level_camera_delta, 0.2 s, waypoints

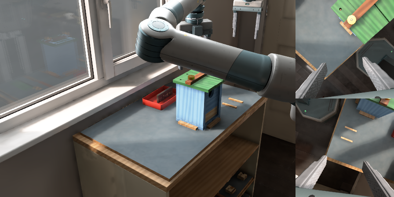R 454 453 1522, 0 100 0, -88 0 47, 90. L 156 452 1160, 0 100 0, 97 0 25, 90. Base. Camera 816, -2 45 89, 100 4 0

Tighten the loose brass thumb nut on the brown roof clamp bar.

done
